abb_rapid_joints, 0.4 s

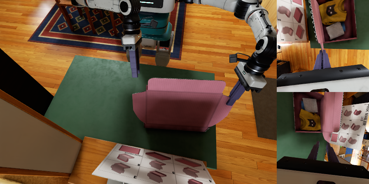R joints 111 6 -89 73 -96 80 -24, 591 52 335, 49 15 -86, 87 1 50, 31. L joints 107 54 -98 56 99 -82 -82, 619 468 266, 32 -9 -94, -94 -12 -31, 2. Torso joints 329. Base. Camera 986 180 903, -46 -15 -87, -22 97 -5
T_ROB_R: MoveAbsJ [110.6,6.0,-88.6,73.0,-95.5,80.1,-24.1], vmax, fine, tool0;
T_ROB_R: g_MoveTo 31.2;
T_ROB_L: MoveAbsJ [107.5,53.7,-97.7,55.6,99.3,-82.1,-82.2], vmax, fine, tool0;
T_ROB_L: g_MoveTo 2.1;
Set_torso [328.8];
Set_base [0.0,0.0,0.0];

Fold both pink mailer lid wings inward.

T_ROB_L: MoveAbsJ [107.4,54.2,-97.6,56.4,99.0,-81.3,-82.0], vmax, fine, tool0;
T_ROB_L: g_MoveTo 3.0;
Set_base [0.2,0.0,0.0];
